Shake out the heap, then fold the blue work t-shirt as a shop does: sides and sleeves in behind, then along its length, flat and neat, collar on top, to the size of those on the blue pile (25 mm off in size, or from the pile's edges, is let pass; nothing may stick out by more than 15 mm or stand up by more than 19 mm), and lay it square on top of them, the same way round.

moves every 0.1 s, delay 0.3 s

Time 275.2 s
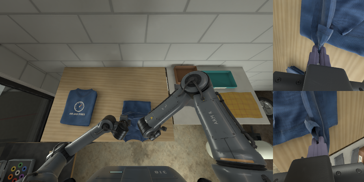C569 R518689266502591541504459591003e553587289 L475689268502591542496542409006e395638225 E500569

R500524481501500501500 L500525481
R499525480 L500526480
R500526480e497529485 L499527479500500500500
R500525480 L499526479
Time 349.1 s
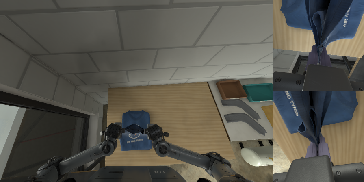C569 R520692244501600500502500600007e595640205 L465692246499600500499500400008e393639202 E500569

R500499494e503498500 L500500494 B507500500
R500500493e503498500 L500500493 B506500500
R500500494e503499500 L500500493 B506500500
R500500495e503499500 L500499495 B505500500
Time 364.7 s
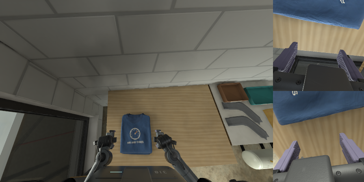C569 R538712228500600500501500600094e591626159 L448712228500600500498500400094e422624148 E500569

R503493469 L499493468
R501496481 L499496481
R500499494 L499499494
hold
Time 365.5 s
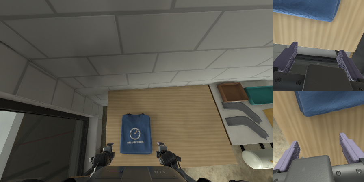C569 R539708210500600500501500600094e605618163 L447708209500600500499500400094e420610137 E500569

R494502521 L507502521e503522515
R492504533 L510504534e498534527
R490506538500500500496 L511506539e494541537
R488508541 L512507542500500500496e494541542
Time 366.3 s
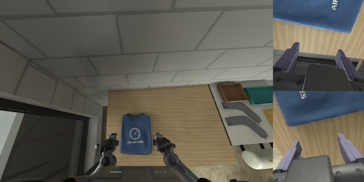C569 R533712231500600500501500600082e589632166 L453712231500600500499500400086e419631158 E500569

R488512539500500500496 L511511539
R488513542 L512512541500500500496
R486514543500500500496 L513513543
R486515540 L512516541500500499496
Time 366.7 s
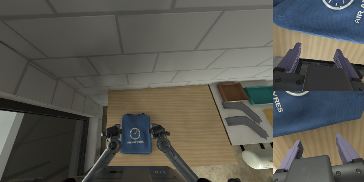C569 R528717249500600499501501600074e575641176 L459717249500600500499500400078e424642174 E500569

R489518535500500500496 L510519536
R493523524 L507522524500500500496
R496525514501500500496 L503525514
R498524505 L501524506500500500496e522499507
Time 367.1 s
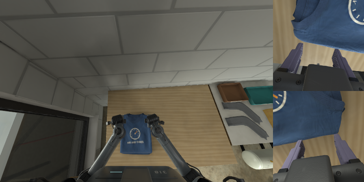C569 R523724267501600499501501600066e563648190 L464724267500600500499500400070e436647188 E500569

R500520502500500500496 L502519503
R500511501 L501511501501500500496
R500503500500500501496
L499500499500500500496
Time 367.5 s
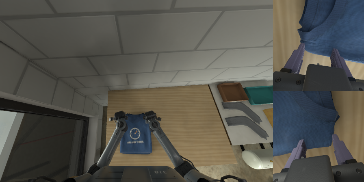C569 R522735271501600499501501600058e558649195 L466734271500600499499499400062e445647192 E500569

R500499500500500500496
L500500501500500500496
R500500500500500500496 L500500500
R500503499 L500502500500500500496
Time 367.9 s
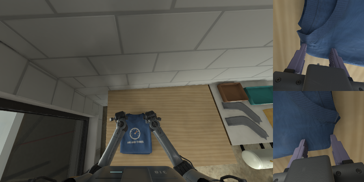C569 R522736271500600499501501600050e558649195 L465735271500600500499500400054e446647192 E500569

R500504499500500500496 L500504500
R500503500 L500505500500500500496
R500502501501500500496 L500504500
R500502500 L500503500500500500496
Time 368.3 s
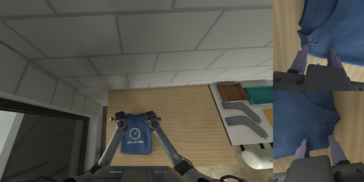C569 R522736271500600499501501600042e558649195 L465736271500600500499500400046e446647192 E500569

R500503499500500500496
L500501500500500500496
R500502500500500500496 L500502500
L500502500500500500496
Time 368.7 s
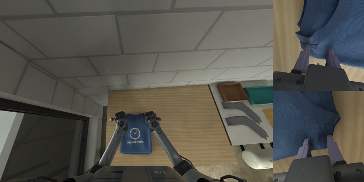C569 R522737271500600500501500600034e557649195 L465737271500600500499500400038e447647193 E500569

R500501500500500500496
L500501500500500500496
R500501500 L500502500
R500502500
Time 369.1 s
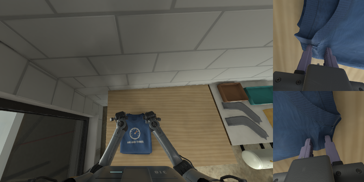C569 R522738271500600500501500600027e557649195 L465738271500600500499500400030e447647193 E500569

hold
R500501500500500500497
R500501500500500500509
hold
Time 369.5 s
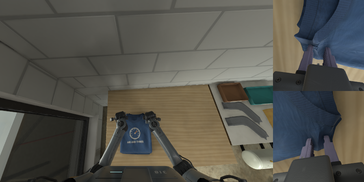C569 R521738271500600500501500600027e557649195 L465738271500600500499500400026e447647193 E500569

hold
hold
hold
hold
hold
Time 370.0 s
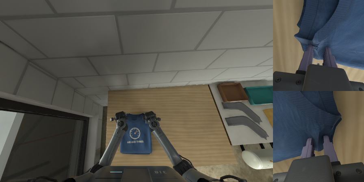C569 R521738271500600500501500600026e557649196 L465738271500600500499500400026e447647193 E500569

R501499500 L500499499
R501491499 L500492498
R501483497500500500503 L499485497500500500503
R500480493 L499481493
R500481488500500500508 L498481487500500500508
R502484479 L498483478
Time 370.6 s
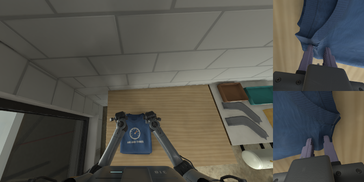C569 R522735270500600500501500600026e559648194 L465735270500600500499500400026e445647192 E500569

R503487471500500500505 L498487470500500500505
R503491465 L499491465
R503493463 L499494464e490490471
R503496464 L498497466e494489472
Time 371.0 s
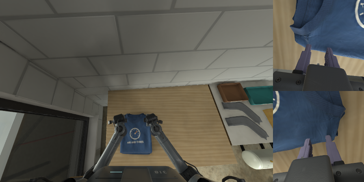C569 R522727262500600500501500600039e565647186 L464727261500600500499500400039e438646183 E500569

R503499466 L498499468e496488474
R502502467 L498501469e498488475
R502503468 L499502469e500487475
R502503471 L500504471e501487478
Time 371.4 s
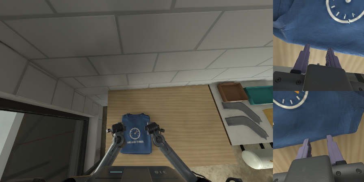C569 R524725246500600500501500600039e574642177 L463725246500600500499500400039e434641170 E500569

R503504473 L499505476e502487481
R502505479 L499504482e502490486
R501504486 L500504486e502493490
R501502493 L500502493e501496495
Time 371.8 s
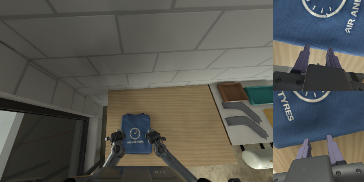C569 R524726233500600500501500600039e581638171 L463727234500600500499500400039e434635160 E500569

Le500499499
hold
hold
R499505500 L500506500
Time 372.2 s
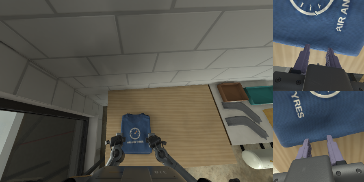C569 R525728228500600500501500600039e582637170 L463728230500600500499500400039e435633158 E500569

R499511499 L499511499
R500513498 L499513499
R500513498 L500513499
R500513499 L500512500
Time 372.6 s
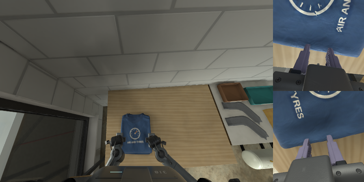C569 R524730228500600500501500600039e581637170 L463730230500600500499500400039e436633158 E500569

R499511499e491502499 L500511500
R500507499 L500507500
L500502500
hold
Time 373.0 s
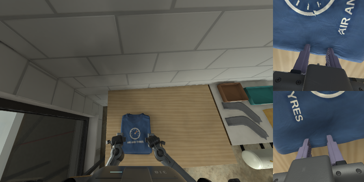C569 R524735228500600500501500600039e578638169 L463736229500600500499500400039e438634159 E500569

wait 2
R500502500 L500503500
R500504500 L500505500
R500504500 L500506500
R500502500 L500506500
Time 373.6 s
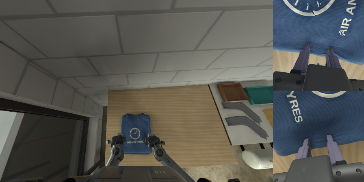C569 R525736228500600500501500600039e577638169 L463736230500600500499500400039e439634159 E500569

R500502500 L500505500
R500503500
hold
hold
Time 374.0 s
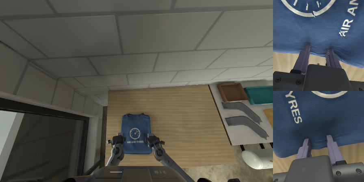C569 R524737228500600500501500600039e576638169 L463739230500600500499500400039e440634160 E500569

R500501500
R500502500
R500502500
hold
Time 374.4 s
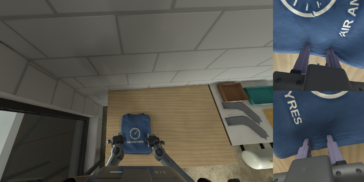C569 R524738228500600500501500600039e576638169 L463739230500600500499500400039e440634160 E500569

hold
R501493500 L499494499
R502484500500500500506 L498484500500501500505
R505476501 L496475501
R507471503500500500526 L493470501500500501526
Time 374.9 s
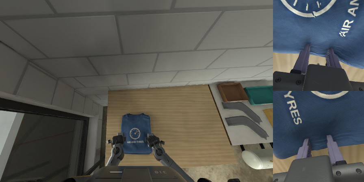C569 R524738228500600500501500600039e577638169 L463738230500600500499500400039e439634159 E500569

R511470504 L489470501
R515472505500500500529 L484471502500500500540e483495494
R519474506 L479473503499500500540e486494493
R522476507500500500515 L475476503499500500540e487493493
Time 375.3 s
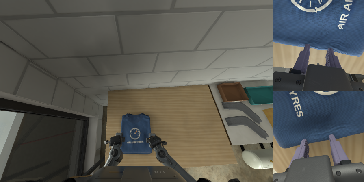C569 R527727229500600500501500600064e584635168 L460727230499600500498500400039e431632157 E500569

R518482506 L478483503500500500540
R513489504 L484490502500500500540
L492495501500500500528
R502499501
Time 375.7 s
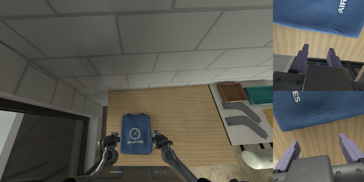C569 R536716231500600500501500600094e585630161 L451716231500600500498500400059e426629154 E500569

hold
hold
hold
hold
